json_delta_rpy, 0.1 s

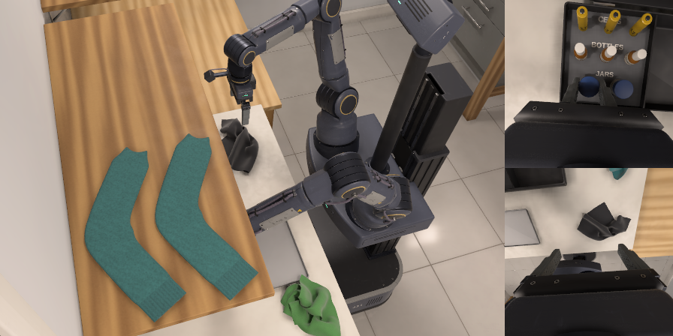R 410 -176 287, 0 0 -100, 0 -100 0, 110. L 608 207 61, 41 0 -91, 0 -100 0, 35. Base. Camera 724 825 1466, -20 -54 -82, -95 30 3

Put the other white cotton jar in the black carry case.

{"left": {"position": {"x": 0.0, "y": -0.1, "z": -2.5}, "grip": 0.24}}
